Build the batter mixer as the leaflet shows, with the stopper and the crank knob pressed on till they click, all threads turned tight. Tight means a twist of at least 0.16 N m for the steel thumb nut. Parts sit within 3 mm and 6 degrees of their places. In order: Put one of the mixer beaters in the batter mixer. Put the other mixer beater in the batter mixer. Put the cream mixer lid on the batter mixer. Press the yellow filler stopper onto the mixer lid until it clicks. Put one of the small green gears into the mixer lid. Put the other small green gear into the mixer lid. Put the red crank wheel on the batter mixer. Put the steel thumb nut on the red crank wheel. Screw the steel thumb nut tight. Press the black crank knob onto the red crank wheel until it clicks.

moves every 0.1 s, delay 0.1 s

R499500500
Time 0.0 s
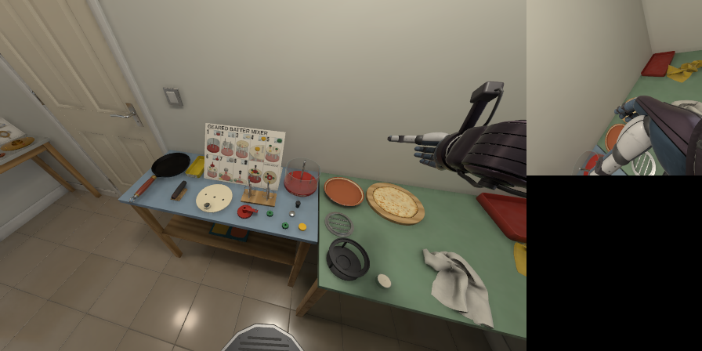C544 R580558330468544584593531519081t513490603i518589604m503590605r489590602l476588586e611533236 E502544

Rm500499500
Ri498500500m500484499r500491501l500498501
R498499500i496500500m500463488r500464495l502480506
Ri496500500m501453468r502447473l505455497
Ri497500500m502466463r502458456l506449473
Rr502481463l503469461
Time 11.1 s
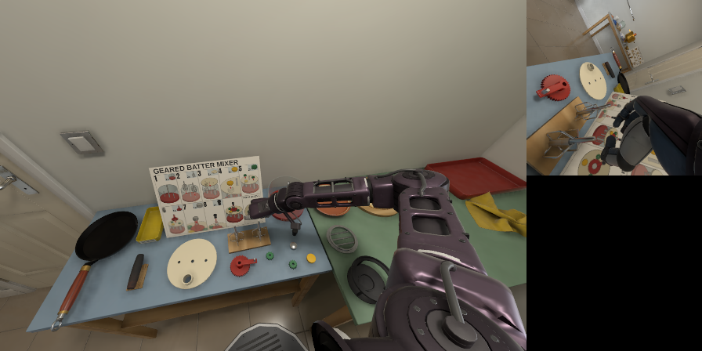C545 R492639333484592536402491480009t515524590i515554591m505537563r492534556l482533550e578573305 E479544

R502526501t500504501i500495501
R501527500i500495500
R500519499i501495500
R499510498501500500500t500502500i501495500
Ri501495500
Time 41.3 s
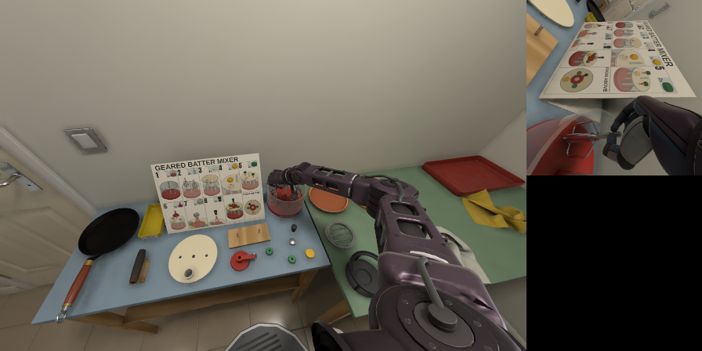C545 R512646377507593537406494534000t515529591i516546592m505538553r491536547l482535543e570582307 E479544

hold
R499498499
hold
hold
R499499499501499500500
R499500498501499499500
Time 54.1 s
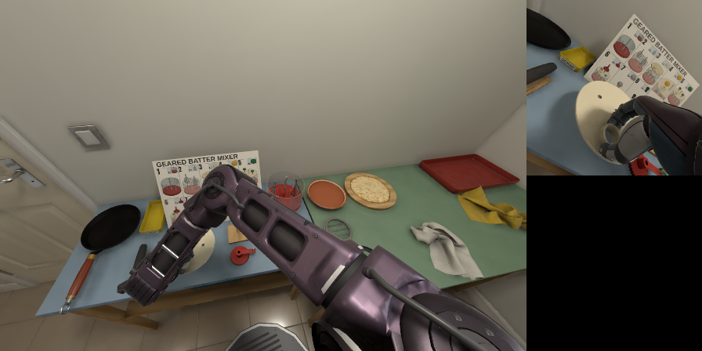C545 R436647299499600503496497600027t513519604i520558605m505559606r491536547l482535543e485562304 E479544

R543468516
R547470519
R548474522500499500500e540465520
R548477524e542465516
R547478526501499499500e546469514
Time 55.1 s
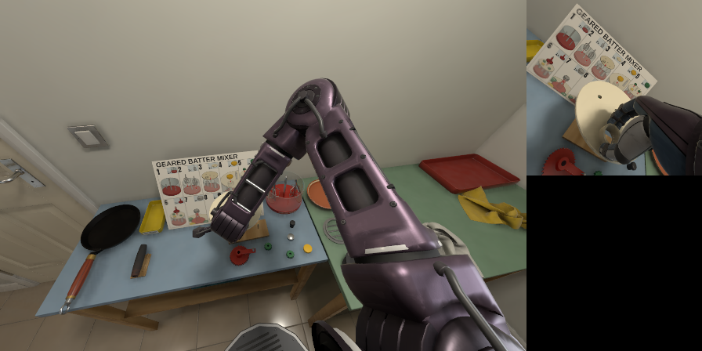C545 R480624323499600504492496600027t513519604i520558605m505559606r491536547l482535543e531534318 E479544

R543487534e571504495
R542489535t502517495i498491498m500489496r500501500e576515491
R542490537e573522486
R541492538501499500500e564524482
R540494540e555525480
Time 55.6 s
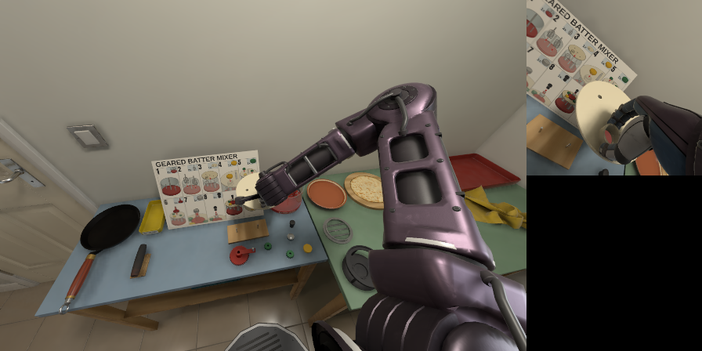C545 R500618339499600504491496600027t513519604i520558605m505558606r491536547l482535543e559538315 E479544

R539497540e545526480
R539501542501499500500e535527482
R536505541e524521486
R530513536502499500500
R522519528
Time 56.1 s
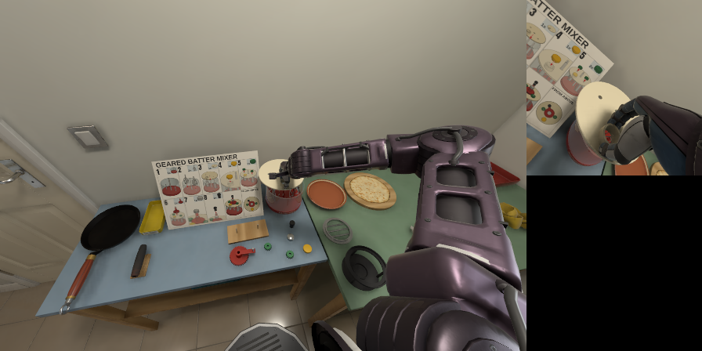C545 R519618359499600504489496599027t514519604i520558605m505558606r491536547l482535543e579550306 E479544

R512519516
R504516506
R499509500
hold
hold
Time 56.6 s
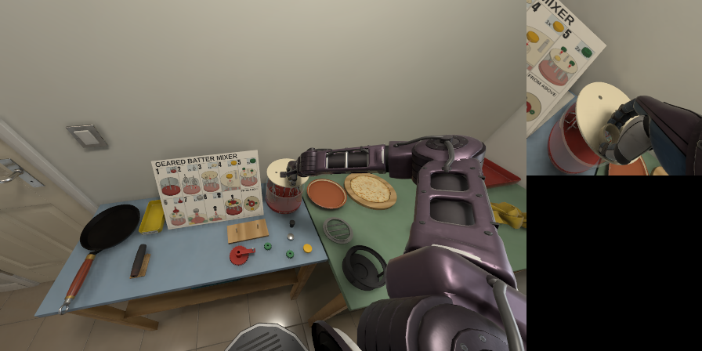C545 R526626367499600505489495599027t514519604i520558605m505558606r491536547l482535543e579554306 E479544

hold
hold
hold
Rt500517496
R498498498
hold
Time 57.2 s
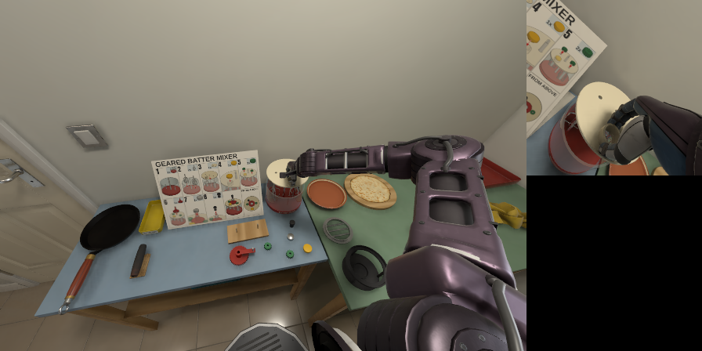C545 R526626367498600505489495599027t514519604i520558605m505558606r491536547l482535543e579554306 E479544

hold
hold
hold
R499501500
R498503501
R498504501
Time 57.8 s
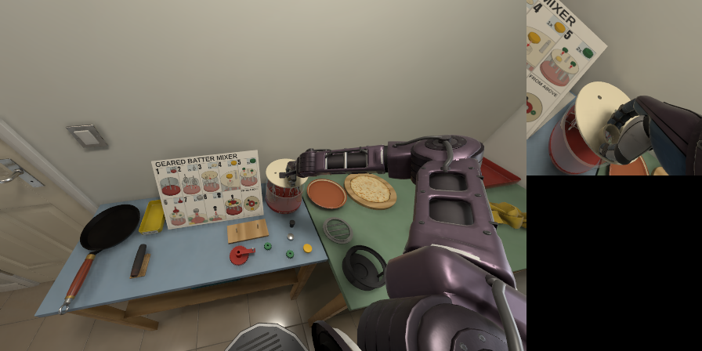C545 R525626367498600505489495599027t513519604i520558605m505558606r491536547l482535543e579554306 E479544

R499504500
R500505499
R500505499
R499505499
R499504499
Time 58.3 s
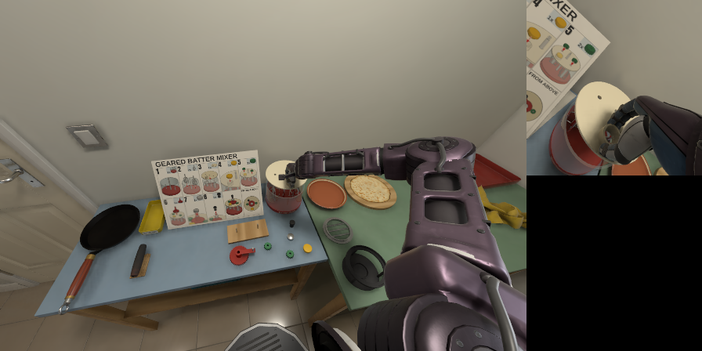C545 R525630368498600505489495599027t513519604i520557605m505558606r491536547l482535543e578556307 E479544

R499505499
R500505499
R500505499
R499504499
R499504498
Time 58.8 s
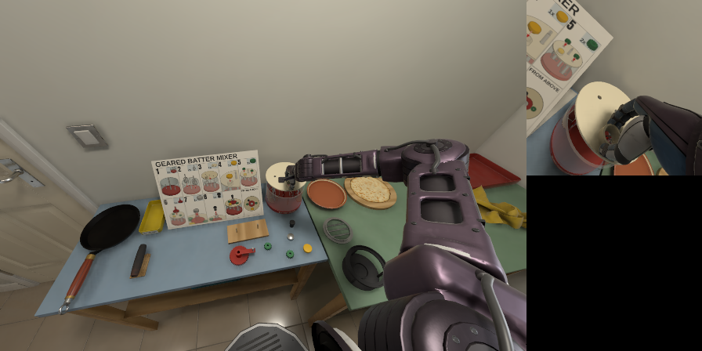C545 R525633368498600505489495599027t513519604i520557605m505558606r491536547l482535543e577557308 E479544

R499505498
R499506498
R499505499
R500504499
R500504499
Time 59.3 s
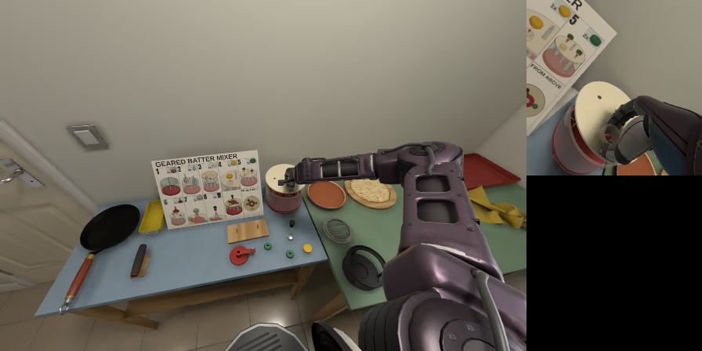C545 R525635368498600505489495599027t513518604i520557605m505558605r491536547l482535543e577559308 E479544

R500505499
R499505499
R499505499t501518495i499493498
R499504499
R499504499
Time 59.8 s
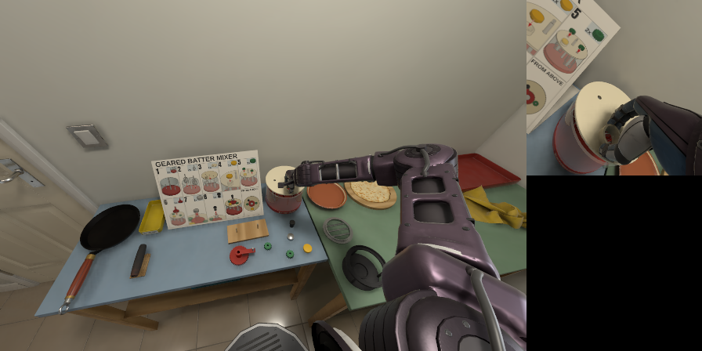C545 R525638368499600505489495599027t513518604i520557605m505558605r491536547l482535543e576560308 E479544

R499504499
R499505499
R500505499e498500501
R500505499
R499504499
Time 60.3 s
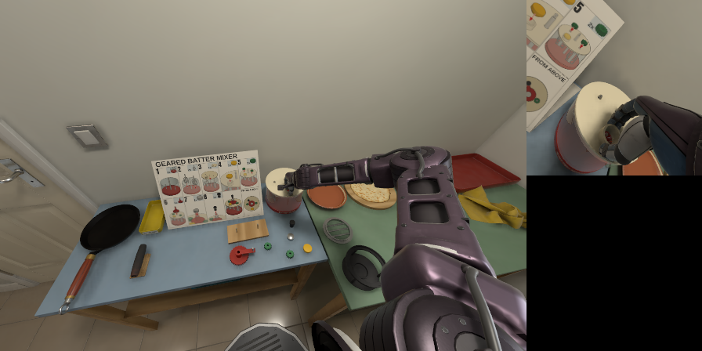C545 R525641368498600505489495599027t513518604i519557605m505558605r491536547l482535543e575562309 E479544

R499505499
R499505499
R500504499
R499499499
hold
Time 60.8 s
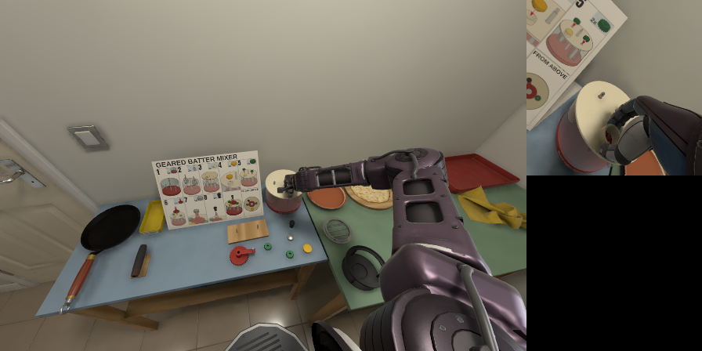C544 R525644368498600506489494599027t513519604i519557605m505558605r491536547l482535543e574563310 E479544

hold
R500499499
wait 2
Rt501515497i500494499m500491497
R500500499t500506499i500497499m500496499
Rt500499500i500501500m500501500
Rt500497500i499503500m500503500
Rt500496500i499505500m500505500
Rt500494500i500507500m500507499r500498502l500500502
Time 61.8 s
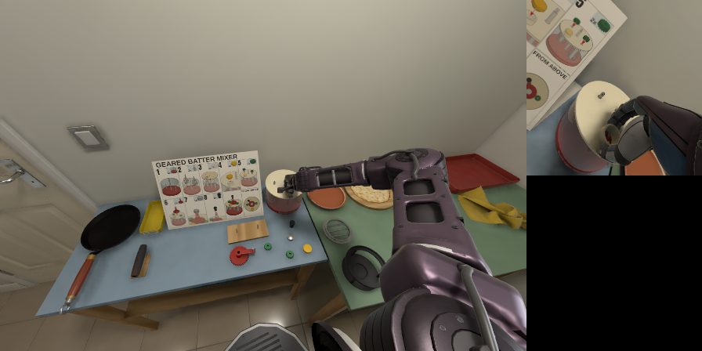C545 R525644368498600506489494599032t513516604i519560605m505560606r491536547l482535543e574563309 E479544

Ri500505500r500499502l500499502
Rt499494501m500502500r500498505l501498505
R499493499t500498500i500501500r500500504l500499503
R499481499500499499500t500501500r500500502l500500502
R501474494500496498500t500499500i501503500m500503500r500500502l500500501
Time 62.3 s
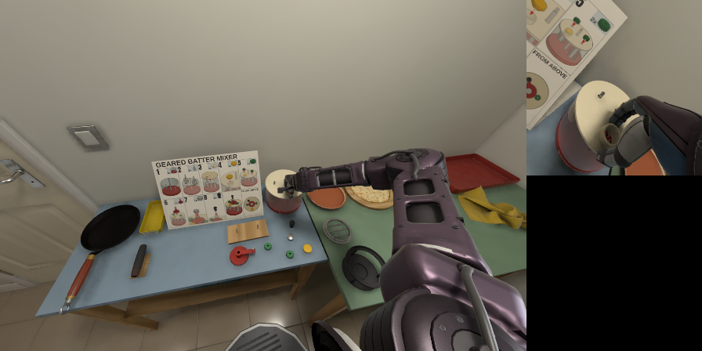C545 R525643368499600506489494599043t513510604i519566605m505566605r491535552l482533547e575562309 E479544

R504476484500491496500t500499500l501500501
R508485472500486494500l501500501
R511495462500483493500i500501500r500500502l500500501
R514505456501482492500l500500501
R514513452501481491500l500500501e529510472
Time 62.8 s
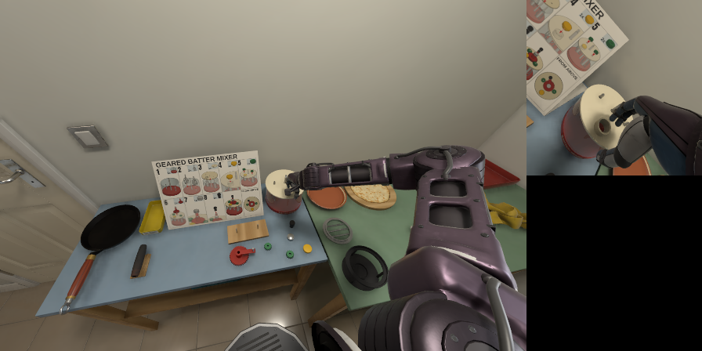C545 R528635359505600506472496596046t513510604i520568605m505569605r491534554l482533548e583558303 E479544

R515519451502481491500e526514472
R515523452503481492500l501500501
R514528452503481493500r500499500
R514532453503481493500
R513537457503482493500
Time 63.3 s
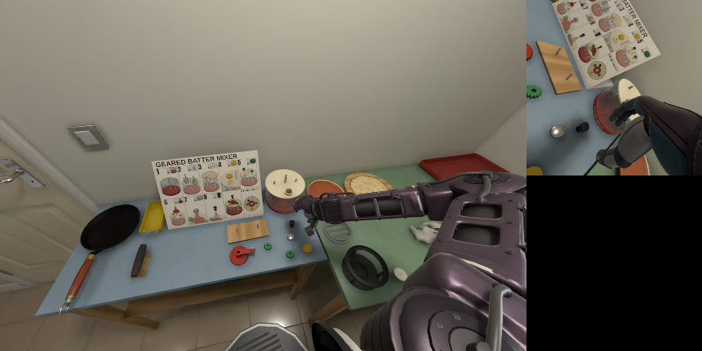C544 R537646333517597515439498579047t513510604i520569605m505569605r491534555l482533550e596564289 E479544

R511540464504484494500
R507536474503488496500
R504527485502492497500
R501516494
hold
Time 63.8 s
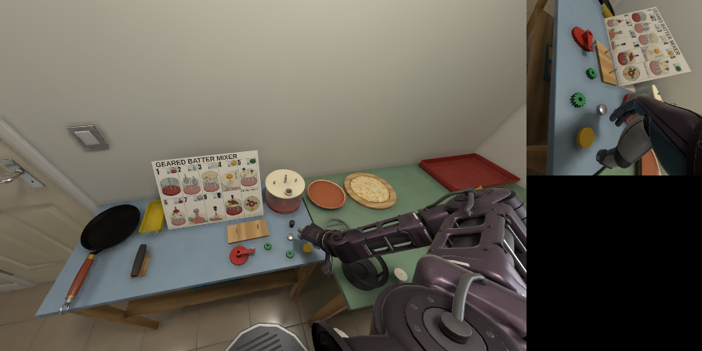C544 R541662320521595524424500564047t513510604i520569605m505569605r491534555l482533550e595570288 E479544

R499502500
hold
hold
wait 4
R500500501
hold
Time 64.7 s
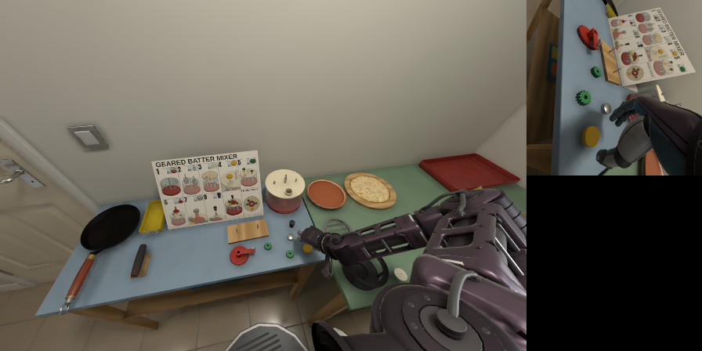C544 R541663320521595524424500564047t513510604i520569605m505569605r491534555l482533550e595571289 E479544

hold
hold
R498512499
R497523498t500505500i500495500m500495500
R497527498
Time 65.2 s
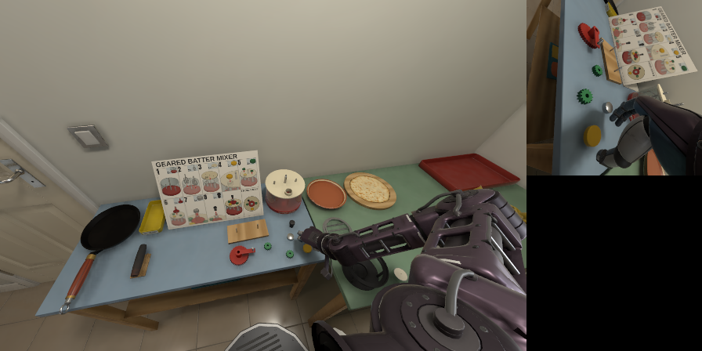C544 R541668320521595524424500564045t513511604i520568605m505568605r491534555l482533550e593574291 E479544

R498523499t500505500i500495500m500495500
R499514499t500504500i500495500m500495500
Rt500504500i500495500m500495500
Rt500504500i500495500m500495500
Rt500504500i500495500m500495500
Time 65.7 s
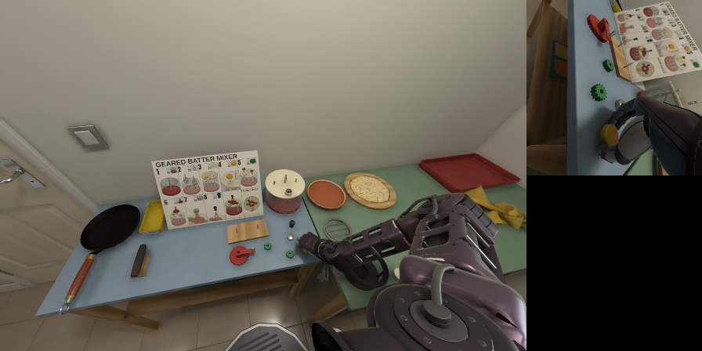C544 R541674320521595524424500564030t513517604i520559605m505560606r491534555l482533550e590578292 E479544

Rt500499500i500497500m500499500
Rt500507499m500497499
Rt501514497i499495499m500494498r500500498l500500498
Rt502520495i499493498m500492497
Ri499492498r500500497
